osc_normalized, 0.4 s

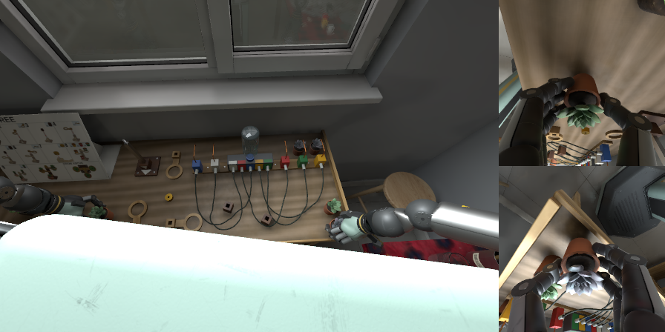R 308 -295 812, 13 21 -97, -85 53 0, 47, tips 0 -35 145, 23 24 147, 0 30 146, -23 16 146. L 244 600 816, 9 -25 -96, 94 35 -1, 47, tips 0 34 145, 23 -20 146, 0 -31 146, -23 -25 147. Base. Camera 118 10 1556, 48 6 -88, 12 -99 0

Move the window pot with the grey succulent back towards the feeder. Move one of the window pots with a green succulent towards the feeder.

[0.045, 0.255, 0.267, -0.001, -0.001, 0.064, 0.49, 0.000, 0.000, 0.000, 0.000, 0.000, 0.000, 0.000, 0.000, 0.000, 0.000, 0.000, 0.000, 0.102, -0.258, 0.263, 0.000, 0.000, 0.000, 0.49, 0.000, 0.000, 0.000, 0.000, 0.000, 0.000, 0.000, 0.000, 0.000, 0.000, 0.000, 0.000, 0.000, 0.000, 0.000]
